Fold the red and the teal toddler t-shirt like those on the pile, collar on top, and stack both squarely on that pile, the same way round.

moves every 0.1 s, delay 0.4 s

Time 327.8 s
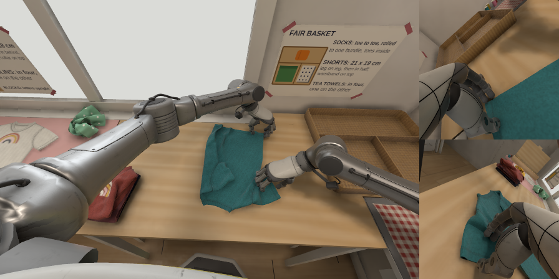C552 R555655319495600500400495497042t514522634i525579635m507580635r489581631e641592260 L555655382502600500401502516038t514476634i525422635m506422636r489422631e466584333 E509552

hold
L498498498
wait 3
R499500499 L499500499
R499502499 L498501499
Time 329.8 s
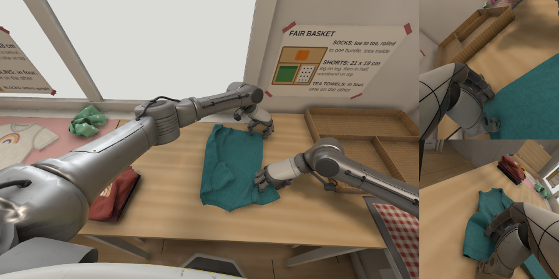C552 R555658320496600500400496497042t514521634i525579635m507580635r489581631e640593260 L554658383501600500401501516037t514476634i525422635m506422636r489422631e467586332 E509552

Ri500495500m500495500r500495500 L497500499t500497500i500504500m500506499r500505500
R496502499t501505500i500495500m500495500r500495500 L497500499t500497500i500504500m500505500r500505500
Ri500494500m500495500r500495500 L496500499t500497500i500504500m500504500r500505500
R497502499t501506500i500494500m500495500r500495500 Lt501497500i500504500m500504500r500505500
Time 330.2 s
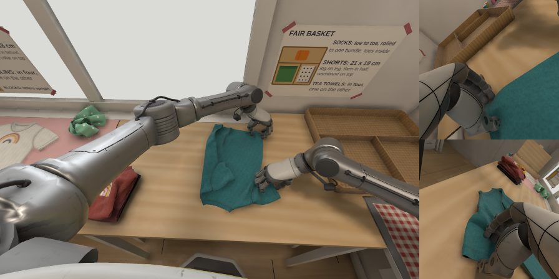C552 R555657320496600500400496497038t514521634i525575636m507576635r489576631e640593260 L553658383501600500401501516031t515473634i525426635m506427636r489426631e466586333 E509552

R497502499i500494500m500495500r500495500 L497500499t500497500i500504500m500505500r500505500
Rt501507500i500494500m500495500r500495500 L497500499t500497500i500504500r500505500
R497503499t501507500i500494500m500495500r500495500 L496500499t501496500i500505500m500505500r500506500
R496503499t501508500i500493500m500495500r500495500 Li500505500m500505500r500506500
